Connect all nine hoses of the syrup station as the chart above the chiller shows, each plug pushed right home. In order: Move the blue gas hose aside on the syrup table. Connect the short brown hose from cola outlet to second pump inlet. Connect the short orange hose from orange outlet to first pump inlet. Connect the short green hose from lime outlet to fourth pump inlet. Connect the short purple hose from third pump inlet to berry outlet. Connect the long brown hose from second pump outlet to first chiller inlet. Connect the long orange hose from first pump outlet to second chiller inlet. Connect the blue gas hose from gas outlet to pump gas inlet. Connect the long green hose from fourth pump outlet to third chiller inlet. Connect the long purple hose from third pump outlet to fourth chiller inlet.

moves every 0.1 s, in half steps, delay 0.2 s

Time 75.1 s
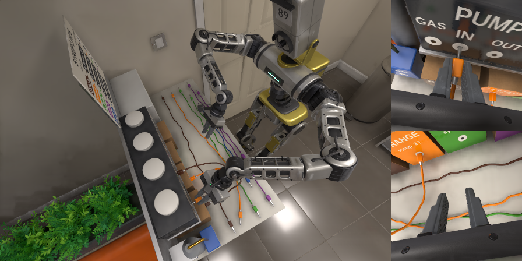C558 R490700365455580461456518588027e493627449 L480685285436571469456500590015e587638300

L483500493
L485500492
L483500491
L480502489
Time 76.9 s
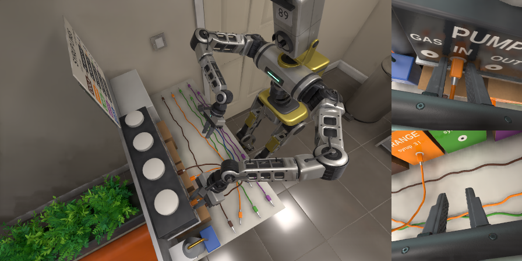C558 R490700365455581461456518588027e493627449 L476685283436570469456500590027e583639301

hold
L515500508e514488498
L530498516e527490492
L536498516499500498500e531492491
L532500515
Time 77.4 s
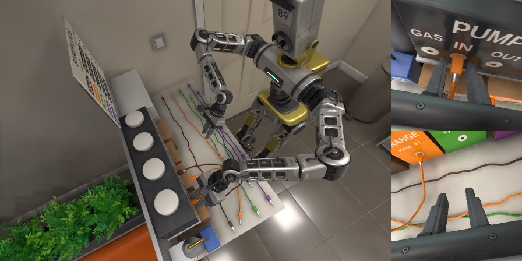C558 R490700365455581461456518588027e493627449 L478685284436570469456500590027e584638301

L518502511
hold
L500500500
L500500500502500499473
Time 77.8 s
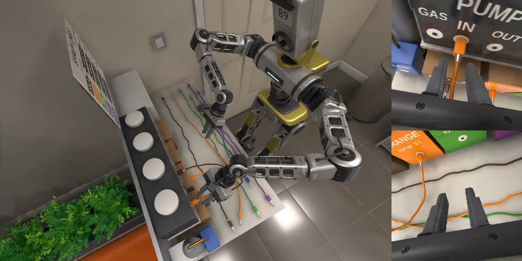C558 R490700365455581461456518588027e493627449 L484685287436570468456501590027e590637299

hold
L500500500
hold
hold
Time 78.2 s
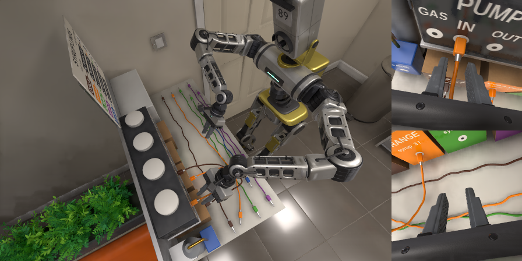C558 R490700365455581461456518588027e493627449 L484685287436571469456500590027e590637299

hold
hold
hold
hold
